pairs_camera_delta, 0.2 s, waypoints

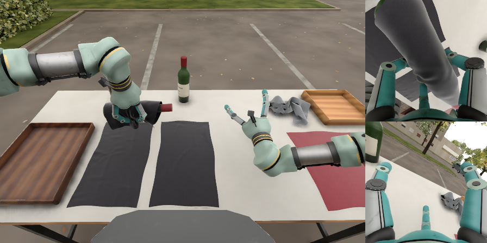R 256 -54 671, -1 -71 70, 100 0 1, 142, tips 0 -82 147, 71 41 146, -71 41 147. L -174 -25 614, 0 54 84, 1 -84 54, 52, tips 0 47 147, 18 -22 144, -17 -20 144. Base. Head 0 45. Camera 1397, 0 -70 -71

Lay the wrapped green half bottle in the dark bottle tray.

R: position x=+0 y=+0 z=+0 thumb thumb_x=+0 thumb_y=+0 thumb_z=+0 index index_x=+0 index_y=+0 index_z=+0 middle middle_x=+0 middle_y=+0 middle_z=+0 | L: position x=+0 y=-1 z=-2 rotation rx=+0.2 ry=+0.0 rz=+0.0 grip=-15 thumb thumb_x=+0 thumb_y=-23 thumb_z=-5 index index_x=-6 index_y=+15 index_z=-4 middle middle_x=+6 middle_y=+14 middle_z=-4 | base forward=+0 left=+4 turn_left=+0.0 | head pan=+0.1 tilt=+0.0
